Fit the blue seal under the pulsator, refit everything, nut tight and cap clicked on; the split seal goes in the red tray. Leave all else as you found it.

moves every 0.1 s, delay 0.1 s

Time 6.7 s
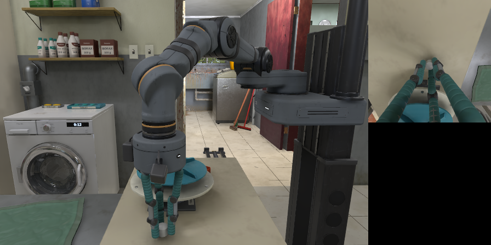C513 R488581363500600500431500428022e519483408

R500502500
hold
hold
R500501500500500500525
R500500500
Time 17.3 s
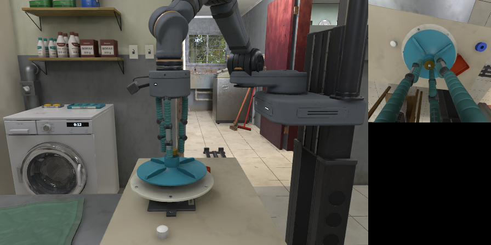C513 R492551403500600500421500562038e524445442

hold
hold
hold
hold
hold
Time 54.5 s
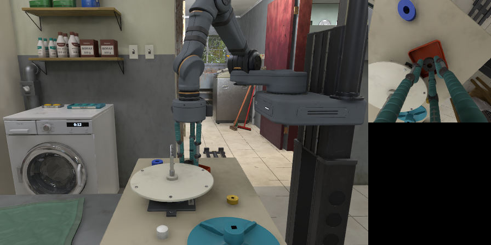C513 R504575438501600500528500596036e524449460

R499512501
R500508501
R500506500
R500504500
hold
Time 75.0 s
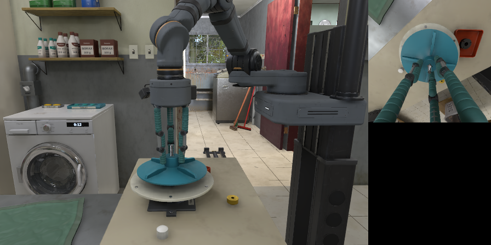C513 R492556403500600500489500599038e522450443

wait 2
R500503500500499500518
R500501500
R500500500
R500498500
R500493501
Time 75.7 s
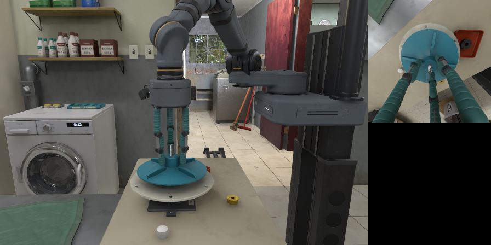C513 R492556403500600500488500599050e523450443

R500486500
R500475500
R502467499
R512468497
R523476495501499500491
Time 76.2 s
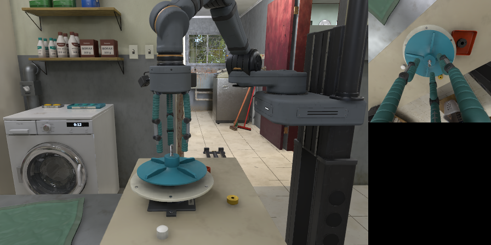C513 R492546403500600499488501599056e525446445

R537487492
R546496490
R549505490500499500500
R548513490
R541524491
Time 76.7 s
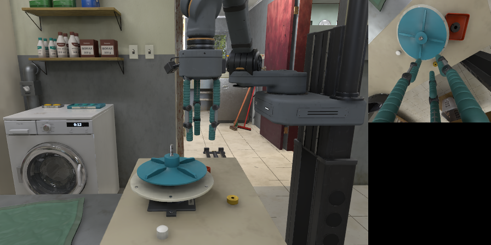C513 R515541398499600500486500599047e539439445

R535534493500499499500
R526542495
R517545497
R510546498500499500500
R505542499e498525484
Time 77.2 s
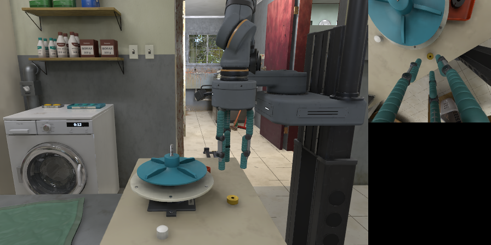C513 R530562395500600500485500599047e542447434

R502530500
R500516501
R499507500
R499503499
hold
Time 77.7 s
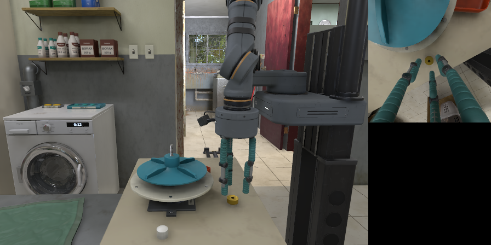C513 R531573395500600500485500599047e541453430

R500500500
hold
hold
R500504500
R500509500
R500513500
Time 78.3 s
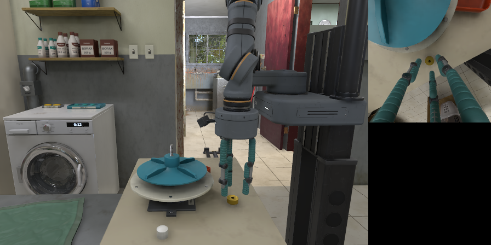C513 R531574395500600500484500599047e541454430

R501514500
R501512500
R500509500
hold
hold
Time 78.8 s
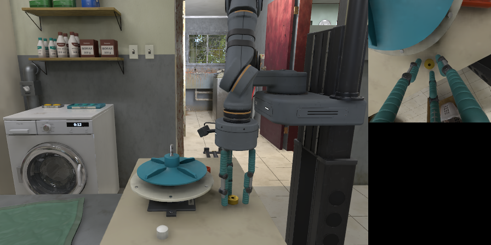C513 R531581395500600500484500599047e540458427

R500500500
R500500501500500499460
R500500500500500499460
R500500500500500500460
R501500500500500500460
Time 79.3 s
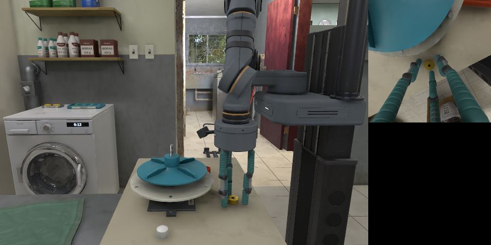C513 R531581395500600500485500599041e540458427

R501500500500500500463
hold
hold
hold
hold
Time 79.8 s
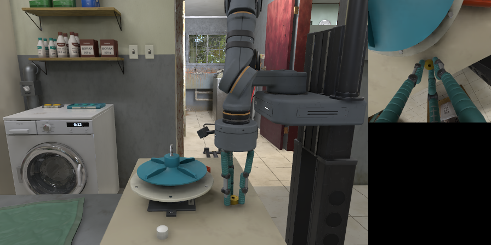C513 R531581395500600500485500599028e540458427

hold
hold
hold
R500494500
R500487500500499500500
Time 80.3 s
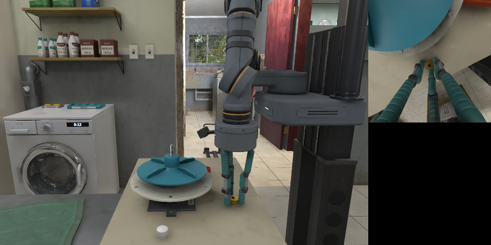C513 R531581395500600500485500599027e540458427

R500476500500498500500
R499466500500498500500
R498458500500497500500
R496454501500496500500
R490453502501496500500
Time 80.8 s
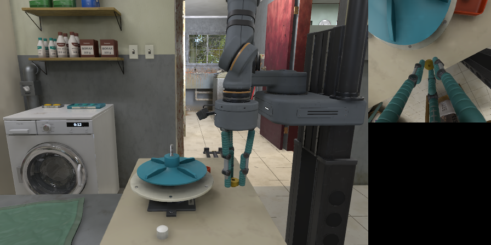C513 R531563395500600499480501598027e542446436

R485454503501497500500
R477458504501497500500
R469463506501496500500
R461473507500496500500
R456483508500497500500
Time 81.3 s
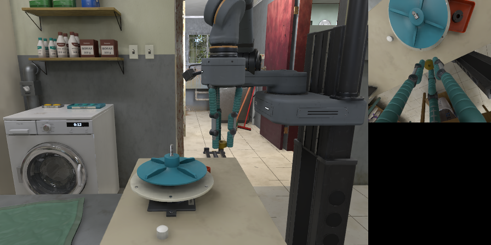C513 R521542397500600500474500597027e540439445

R453492510500497500500
R454499510500496500500
R461505508500497501500
R468509506500498501500
R481511504500498501500
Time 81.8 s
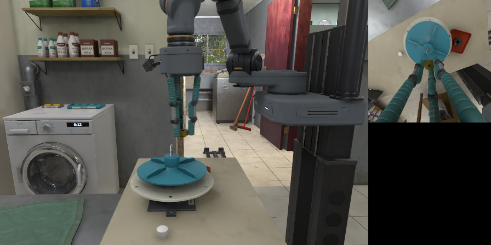C513 R496539402501600500467501595027e527443446

R491511502
hold
R500502500
hold
hold
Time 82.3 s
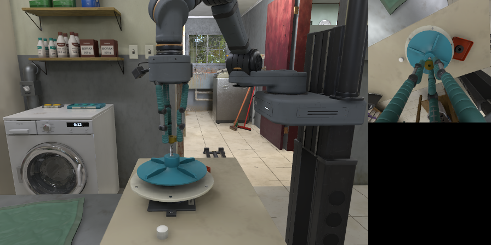C513 R492542403500600500466500594027e526444446

hold
R500502500
R500504500
R500505500
R500505500
R500506500
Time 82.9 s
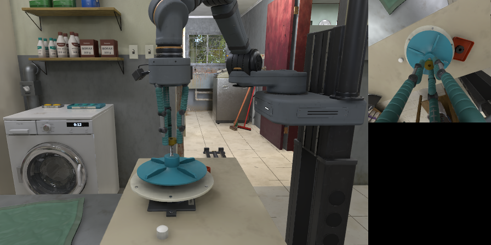C513 R492544403500600500466500594027e525445445

R500506500
R500505500
R500505500
R500505500
R500506500
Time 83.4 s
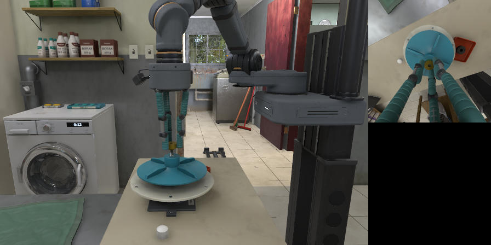C513 R492547403500600500466500594027e524446445

R500505500
R500505500
R500505500
R500505500
hold
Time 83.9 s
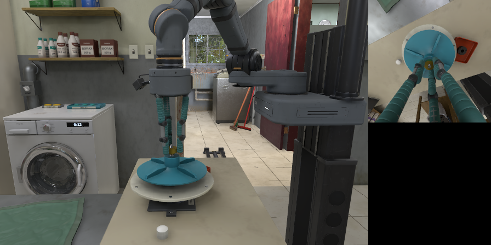C513 R492550403500600500466500594027e524447444

hold
R500502500500523501500
R500502500500546501500
R500502500500554501500
R500502500500555501500
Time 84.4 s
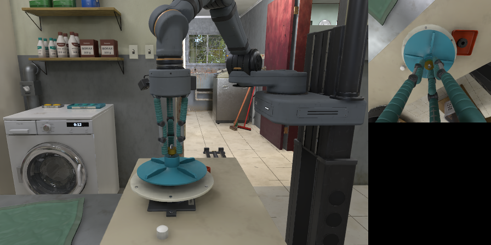C513 R492550403500600500499500600027e524447444

R499502500500556501500
R499502500501556501500
R499502500501556501500e500503500
R499502500501556501500
R499502500501556501500
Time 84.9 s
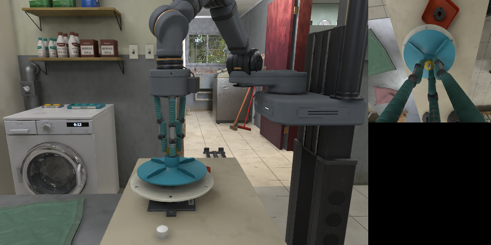C513 R492550403500600499585500552027e524447444

R499502500501555501500
R499502500501555501500
R499502500501556500500
R499502501502556500500
R499502501502555500500
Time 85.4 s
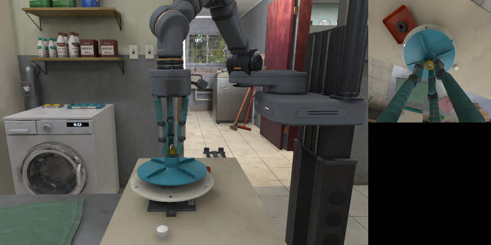C513 R492550403500600499588499452027e524447444

R500502501501556500500
R500502501501556500500
R500502501501556500500
R500502501501556500500
R500502501501555500500
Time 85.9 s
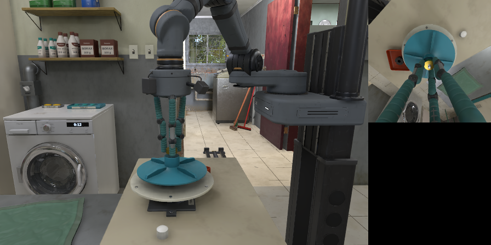C513 R492550403499600499503499400027e524446443

R500502501501556499500
R500502501501556499500
R500502501501556500500
R501502500501556500500
R501502500501556499500e498503499
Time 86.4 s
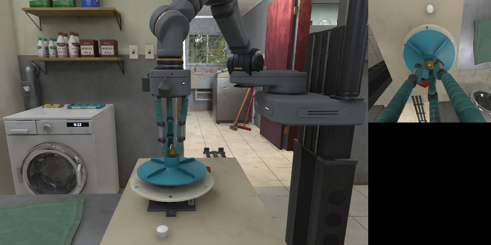C513 R492550403499600499415499447027e524445442

R501502500500555500500
R500502500500556500500
R500502500501556499500
R500502500501551500511
R500501500500532500500
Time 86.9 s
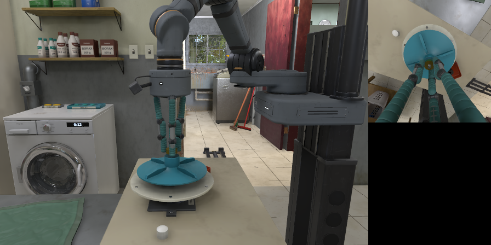C513 R492550403500600500417500555027e524445441

R500500500500508499500
R500499500500479499500
R501499500500456500500
R501500500500447500500
R500500500500445500500
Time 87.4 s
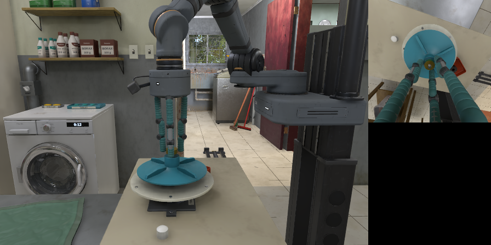C513 R492550403500600500409500542038e524445442

R500500500500444499500
R500500500500445499500
R499500500500445500500
R500500500500445500500
R500500500500444499500
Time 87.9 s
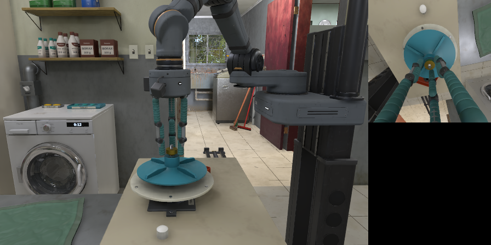C513 R492550403500600500424500435038e524445442

R500500500500445499500
R500501500499445499500
R500500500499445500500
R500500500500445500500
R500500500500445500500
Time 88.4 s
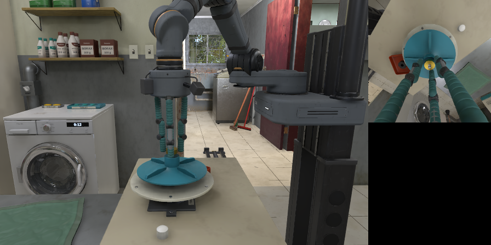C513 R492550403500600500508500400038e524446442

R500500500500446499500
R500500500500444499500
R500500500500444499500
R500500500500445500500
R500500500500445500500
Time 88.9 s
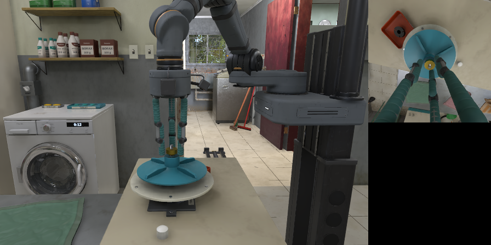C513 R492550403500600500594500466038e524446443

R500500501500445499500
R500500500500445499500
R500500500500445500500
R500500500500445500500
R500500500500445500500e499505502
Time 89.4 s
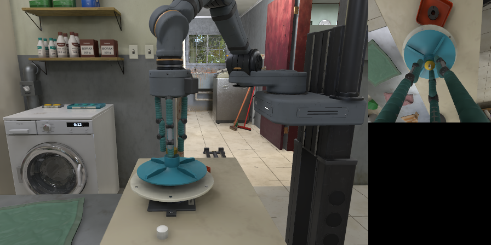C513 R492550403500600500577500564038e524447443

R500500500500445499500
R500500500500445499500
R500500499500445500500
R500500499500448500500
R500500500500468500500
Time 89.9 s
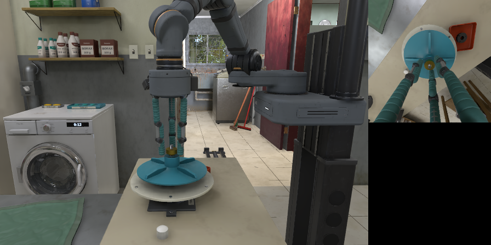C513 R492550403500600500484500599038e524448444

R500500501500489500500
hold
R500500500500500500462
hold
hold
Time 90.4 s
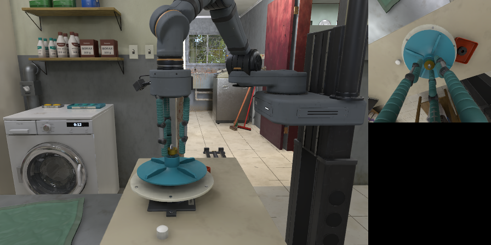C513 R492550403500600500465500594035e524448444

hold
hold
hold
hold
hold
